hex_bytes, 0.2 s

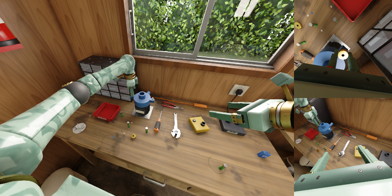R 273 263 237, -32 63 71, 91 -1 42, 91. L -103 417 525, 1 100 0, -21 1 98, 29. Base. Head 17 41. Camera 575, 0 66 75, 100 0 0

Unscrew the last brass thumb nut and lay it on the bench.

8008008008008008002C38017FC7FE7F77FE231D1B800800800800800
